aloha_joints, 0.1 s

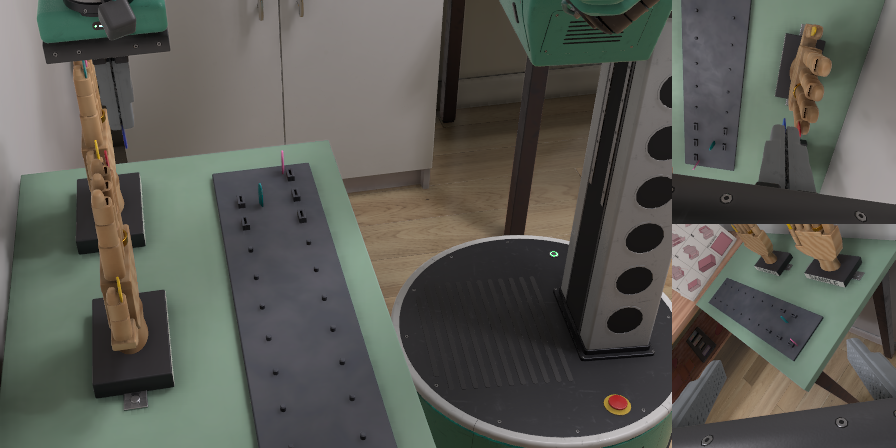R joints 89 44 -74 134 -104 50 -125, 457 8 261, 31 77 -55, 75 -56 -36, 110. L joints -44 133 41 70 121 -90 -75, 649 492 289, -1 0 -100, 99 11 -1, 1. Torso joints 548. Base. Camera 515 1314 787, -7 -78 -62, -100 9 0
[-0.774, 2.318, 0.716, 1.214, 2.119, -1.571, -1.303, 0.01, 1.557, 0.773, -1.293, 2.332, -1.821, 0.867, -2.188, 1.00, 0.548, 0.000, 0.000, 0.000]

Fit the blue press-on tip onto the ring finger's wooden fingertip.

[-0.819, 2.355, 0.726, 1.122, 2.127, -1.574, -1.349, 0.00, 1.558, 0.773, -1.293, 2.333, -1.821, 0.867, -2.187, 1.00, 0.548, 0.000, 0.000, 0.000]
